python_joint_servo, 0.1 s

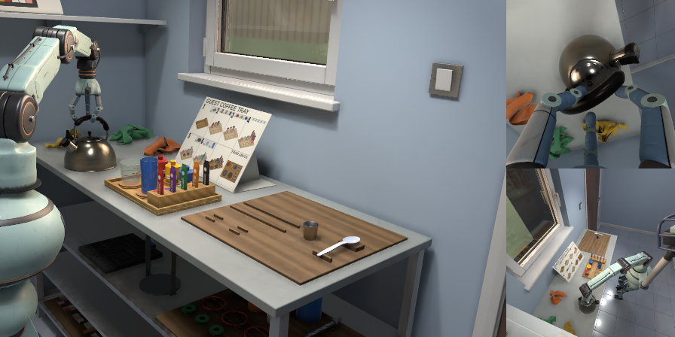R joints -51 58 40 -3 79 -76, 436 528 185, -1 -1 -100, -60 80 0, 52, tips 0 -16 148, 31 32 146, -36 21 146. Torso joints 319. Base. Camera -361 -1270 560, 65 71 -28, 75 -66 5
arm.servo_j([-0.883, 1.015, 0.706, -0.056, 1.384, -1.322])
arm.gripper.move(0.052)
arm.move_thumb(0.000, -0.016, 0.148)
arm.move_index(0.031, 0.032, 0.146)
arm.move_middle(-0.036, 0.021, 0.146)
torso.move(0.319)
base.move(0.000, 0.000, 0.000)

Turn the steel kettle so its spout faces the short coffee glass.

arm.servo_j([-0.884, 1.012, 0.708, -0.059, 1.385, -1.591])
arm.gripper.move(0.035)
arm.move_thumb(0.000, 0.005, 0.138)
arm.move_index(0.035, 0.020, 0.146)
arm.move_middle(-0.035, 0.021, 0.146)
